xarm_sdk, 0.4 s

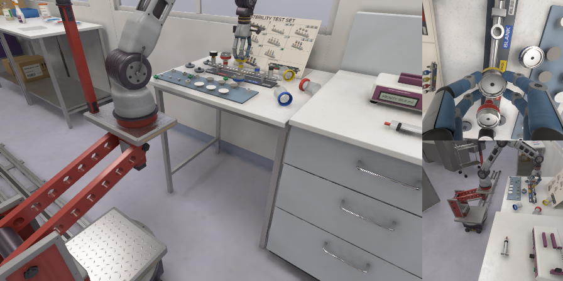R 895 -118 976, 0 1 -100, -99 -13 0, 34, tips 19 -25 146, 18 25 147, -18 25 147, -18 -26 147. Base. Camera -240 -769 1316, 67 50 -55, 60 -80 0
arm.set_servo_cartesian([894.5, -118.0, 975.5, 179.9, 0.5, -82.7])
arm.set_gripper_position(229)
arm.move_thumb(19.0, -24.8, 146.0)
arm.move_index(18.4, 25.2, 146.7)
arm.move_middle(-18.4, 25.3, 146.6)
arm.move_ring(-18.4, -26.4, 146.5)
base.move(0.0, 0.0, 0.0)

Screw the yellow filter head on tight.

arm.set_servo_cartesian([894.5, -118.1, 975.5, 179.9, 0.5, -90.7])
arm.set_gripper_position(217)
arm.move_thumb(19.0, -25.9, 146.1)
arm.move_index(18.4, 25.1, 146.7)
arm.move_middle(-18.4, 25.2, 146.6)
arm.move_ring(-18.4, -26.5, 146.5)
